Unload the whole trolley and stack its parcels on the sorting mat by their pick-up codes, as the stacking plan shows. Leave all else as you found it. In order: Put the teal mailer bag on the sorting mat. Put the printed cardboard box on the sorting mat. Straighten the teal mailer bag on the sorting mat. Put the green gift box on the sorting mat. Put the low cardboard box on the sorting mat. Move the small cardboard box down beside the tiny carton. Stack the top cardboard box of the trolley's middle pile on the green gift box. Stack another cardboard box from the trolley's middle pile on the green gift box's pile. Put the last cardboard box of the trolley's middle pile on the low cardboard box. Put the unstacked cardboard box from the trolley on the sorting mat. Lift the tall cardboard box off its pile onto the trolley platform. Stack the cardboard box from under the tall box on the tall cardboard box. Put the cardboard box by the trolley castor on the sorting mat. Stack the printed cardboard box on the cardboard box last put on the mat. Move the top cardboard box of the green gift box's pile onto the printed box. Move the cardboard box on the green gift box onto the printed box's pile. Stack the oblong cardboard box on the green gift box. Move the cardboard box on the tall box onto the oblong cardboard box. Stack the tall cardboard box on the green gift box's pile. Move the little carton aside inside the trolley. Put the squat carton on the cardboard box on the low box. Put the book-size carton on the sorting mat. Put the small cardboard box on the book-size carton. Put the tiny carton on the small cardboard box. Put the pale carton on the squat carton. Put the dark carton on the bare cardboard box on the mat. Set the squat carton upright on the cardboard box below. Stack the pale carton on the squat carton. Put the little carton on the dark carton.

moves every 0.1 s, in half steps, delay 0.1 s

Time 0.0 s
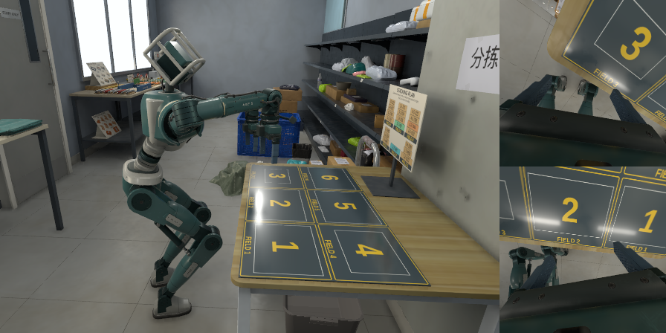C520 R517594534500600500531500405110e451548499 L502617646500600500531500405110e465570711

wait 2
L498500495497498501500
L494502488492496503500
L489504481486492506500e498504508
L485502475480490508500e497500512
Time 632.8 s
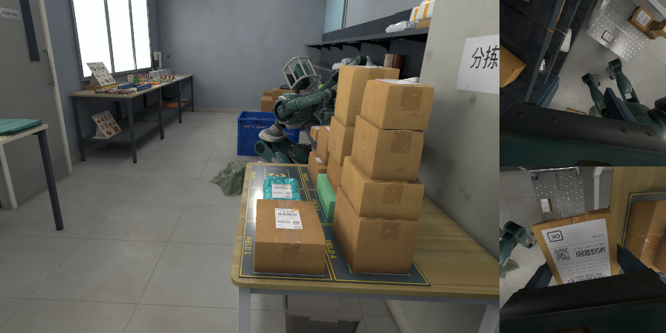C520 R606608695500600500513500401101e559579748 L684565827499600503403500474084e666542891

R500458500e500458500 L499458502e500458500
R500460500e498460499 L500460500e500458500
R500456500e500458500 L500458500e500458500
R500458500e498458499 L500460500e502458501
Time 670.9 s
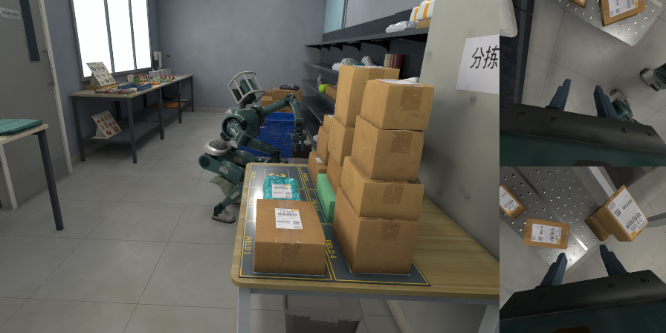C520 R551712754514593466448477417062e488628732 L595677837508600503401509487044e585592903

B508514475
B506511481
B504507488
B502503494
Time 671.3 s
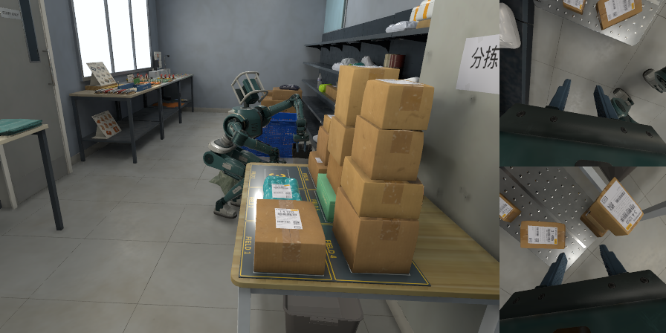C520 R548712753512593465443477421062e484628736 L598677833509600502401509494044e592592900

hold
hold
hold
B501502496
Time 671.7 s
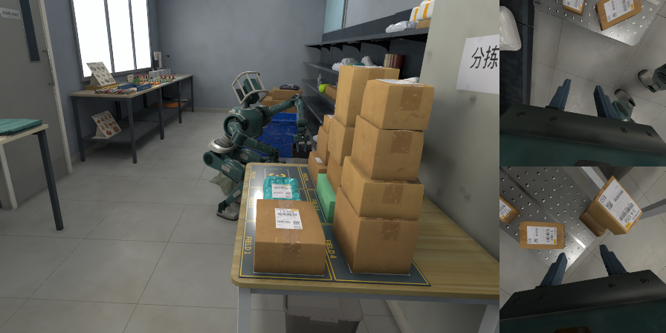C520 R548712753512593465442477421062e484628736 L598677833509600502401509494044e592592900

B504506486
B509512473
B513518460
B516522449
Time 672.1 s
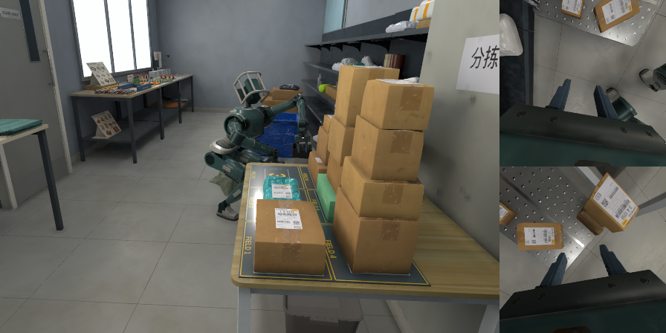C520 R545712752510593464438478425062e481628737 L600677828509600502400509500044e596592897

B519526440
B522528433
B523530429
B524531426
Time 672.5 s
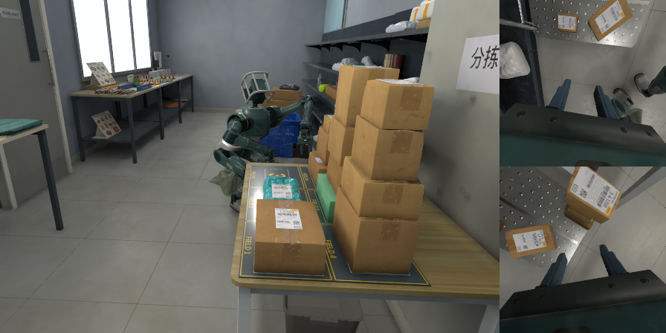C520 R535712749503593463425477438062e470628746 L603677814509600500402509519044e612592883

B524531425
B523529430
B521527436
B518525442
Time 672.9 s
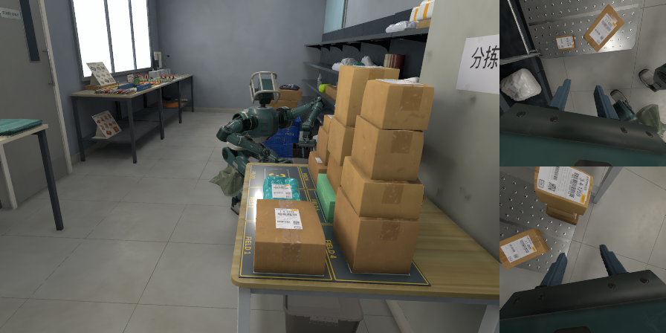C520 R523712748495593463413478456062e459628760 L604677797509600498409509540044e627592862

B514520453
B511515464
B507510478
B503504490
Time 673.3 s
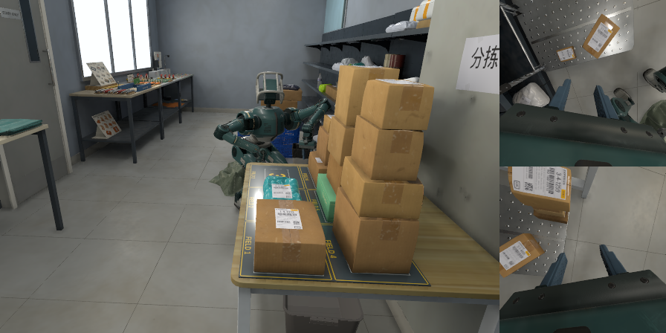C520 R516713749490593464408478468062e453628770 L602677786509600497415509552044e635592846

hold
hold
hold
hold
R505508503502494501500 L500512500500502500500
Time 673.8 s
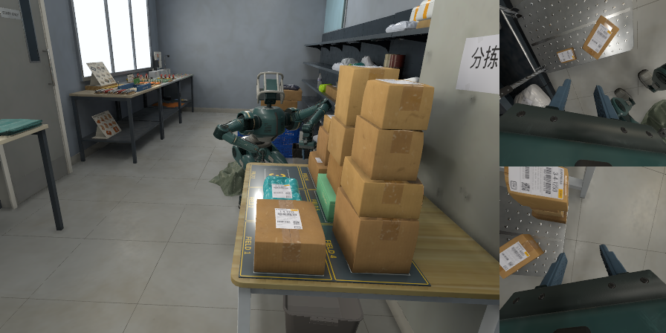C520 R515713749489593464408477469062e453628771 L602677786509600497415509552044e636592844

R513516506504488502500 L502528501
R522528510507482503500 L502548501499504497500
R530536512510476503500 L502564501499508497500
R535544515512470503500 L504580502499510497500e511552481
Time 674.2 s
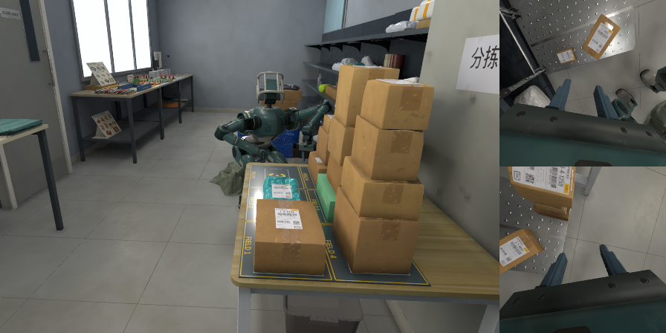C520 R519717751491594467412477458062e457630769 L602684786510599496417510555044e636597841

R538550518512466503500 L505588503498510499500e513560482
R540552519512464503500 L505590503498508499500e516570485
R540552519513464504500 L505590503497510496500e513572486
R540552519513464504500 L504590502497510496500e511582487
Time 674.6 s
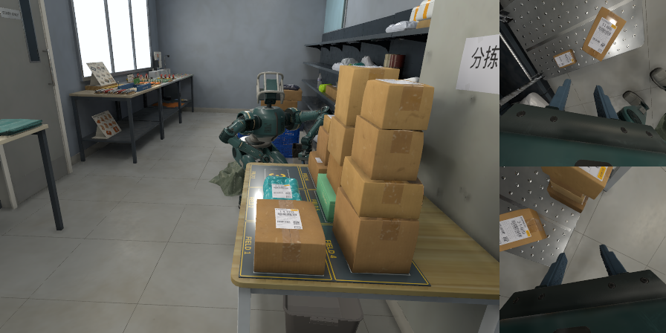C520 R526727754496596473424479438062e464634767 L603701786510599495420511560044e638607838

R540550519514464502500 L504588502499508497500
R540552519513464504500 L505592503499510497500e500576491
R538550518512466503500e527514495 L505588503497510496500e499574497
R538550518512466503500e553524497 L505588503496510498500e497570501
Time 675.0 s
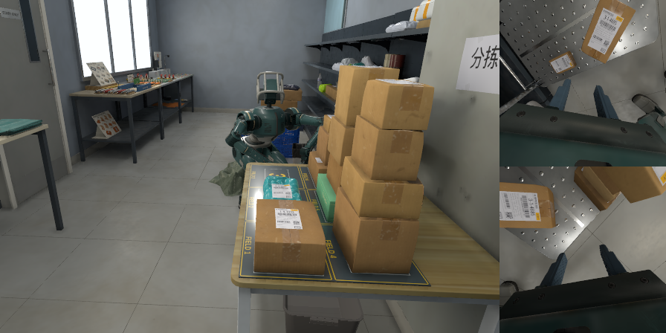C520 R536739759498599484448485416062e477640765 L604723786512599493426514566044e639628836

R540552519513464504500 L504590502496510498500e493576501
R541550517513464504500 L505590503499510497500e489576504
R536548517513466504500 L504586502499508497500
R534544516512468503500 L503580504499508497500e485566508
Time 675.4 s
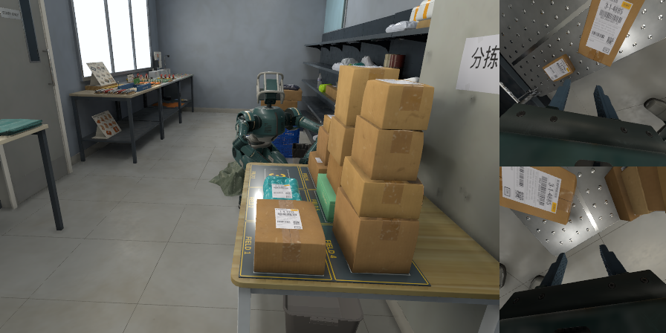C520 R544751763498600493472493404062e490647765 L605743787513599491431515571044e637644836

R531538515510472503500 L503570504498508499500e488560512
R523530511506478501500 L504552502498506499500
R514520507504486500500 L502532501498504499500
R507508503502494501500 L502516501
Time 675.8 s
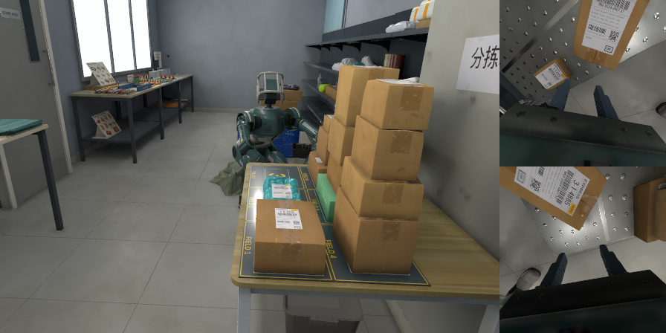C520 R550759766497600500491499400062e496652768 L606756787514599489435517574044e634654837

L502506501
R500500500
hold
hold
hold
